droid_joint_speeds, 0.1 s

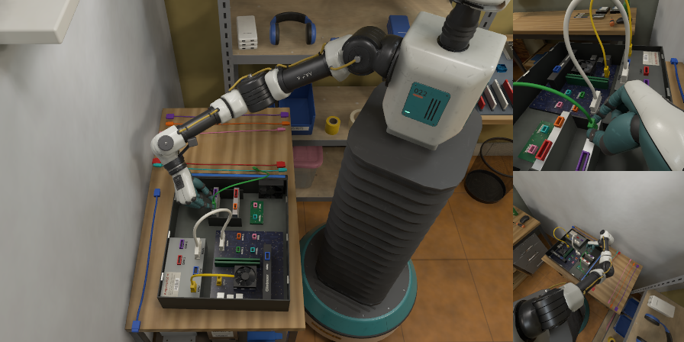R joints 15 52 56 102 -89 -43, 358 -457 101, -30 58 -76, 89 45 0, 2, tips 16 34 124, 17 58 126, 6 45 63, -10 43 56, -22 42 51. Torso joints 445. Base. Camera 895 15 1215, -51 -30 -81, -50 87 0

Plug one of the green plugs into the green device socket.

[0.00, 0.00, 0.00, 0.00, 0.00, 0.00, 0.94, 0.000, -0.024, 0.001, -0.007, 0.024, 0.001, 0.000, 0.000, 0.000, 0.000, 0.000, 0.000, 0.000, 0.000, 0.000, 0.000, 0.000, 0.000, 0.00]
